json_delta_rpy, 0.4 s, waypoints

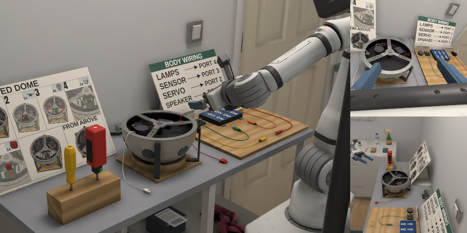R 332 174 287, 87 -31 -37, -19 -92 33, 110. Base. Camera -587 1224 795, 65 -65 -38, -70 -72 3

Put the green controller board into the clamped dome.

{"arm": {"position": {"x": 87.2, "y": -13.7, "z": -21.6}, "rotation": {"roll": 2.8, "pitch": 16.9, "yaw": -7.6}}, "base": {"forward": -0.4, "left": 0.1, "turn_left": 0.0}}
